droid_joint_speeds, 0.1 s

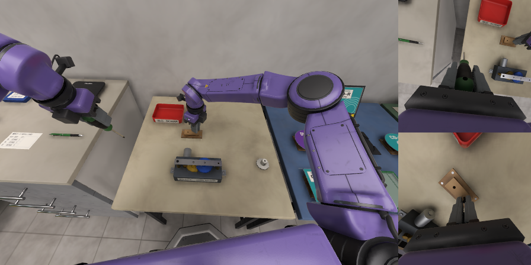R joints 110 14 56 78 94 81 -19, 559 -59 43, 0 0 -100, 75 -66 0, 8. L joints 153 60 51 119 83 94 11, 460 235 254, 30 -7 -95, -20 -98 0, 35. Torso joints 666. Base. Head -8 52. Camera 125 -11 575, 61 -9 -79, -15 -99 0

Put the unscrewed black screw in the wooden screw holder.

[-0.05, -0.01, -0.01, -0.01, -0.02, -0.05, 0.03, 0.92, 0.00, 0.00, 0.00, 0.00, 0.00, 0.00, 0.00, 0.73, 0.000, 0.000, 0.000, 0.00, 0.00, 0.00]
